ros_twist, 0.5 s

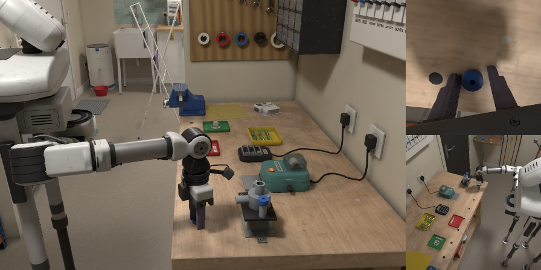R 570 -303 12, 0 0 -100, 19 -98 0, 37. Base. Camera 424 -1110 597, 18 91 -38, 98 -20 -1

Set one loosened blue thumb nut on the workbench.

twist: {linear: {x: 0.001, y: 0.000, z: 0.036}, angular: {x: 0.01, y: 0.00, z: -0.40}}
gripper: {position: 0.038}
cmd_vel: {linear: {x: 0.000, y: 0.000}, angular: {z: 0.000}}
